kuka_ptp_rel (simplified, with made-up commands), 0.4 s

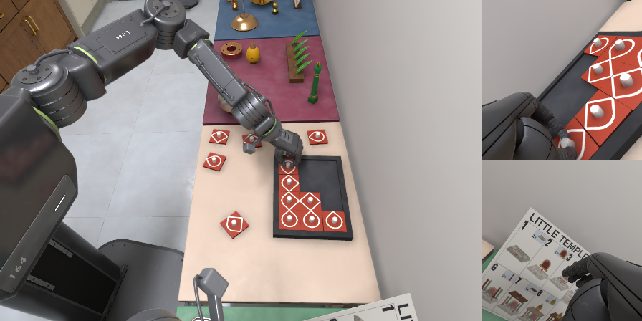R joints 121 38 -111 106 -102 68 -109, 556 -121 277, 0 0 -100, 100 0 0, 81, tips 13 -10 103, 18 89 104, 3 90 105, -11 90 102, -24 88 86. L joints 88 75 -115 108 45 -39 60, 505 365 33, 1 0 -100, -100 -3 -1, 4, tips 13 -28 104, 13 -51 105, 5 -38 53, -9 -35 47, -18 -35 43. Torso joints 581. Base. Camera 531 -122 703, -19 57 -80, 97 22 -7

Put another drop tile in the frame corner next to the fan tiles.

L: PTP_REL {A1 2.16, A2 3.55, A3 0.92, A4 3.14, A5 2.48, A6 -2.65, A7 -2.62}
L: GRIP(12.0)
L: SET_thumb({thumb_x -0.2, thumb_y 6.0, thumb_z 0.0})
L: SET_index({index_x -1.1, index_y -5.9, index_z 0.1})
L: SET_middle({middle_x 0.0, middle_y 0.0, middle_z 1.6})
L: SET_ring({ring_x 0.3, ring_y 1.6, ring_z 2.0})
L: SET_little({little_x -0.3, little_y 0.5, little_z 1.5})
